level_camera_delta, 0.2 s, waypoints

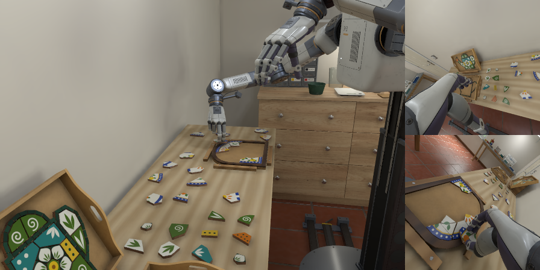R 65 491 1359, -1 100 1, 3 1 -100, 20, tips 13 29 124, 24 61 125, 7 66 125, -10 43 56, -22 42 51. L 178 135 793, 0 100 0, 91 0 42, 96, tips 15 12 123, 21 -106 124, 4 -106 125, -13 -107 122, -28 -104 102. Base. Camera 1338, -1 33 94, 100 3 0

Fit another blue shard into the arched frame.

R526500498499451499485t503516495i499493498m499494498r500500500l501499500 L500500500
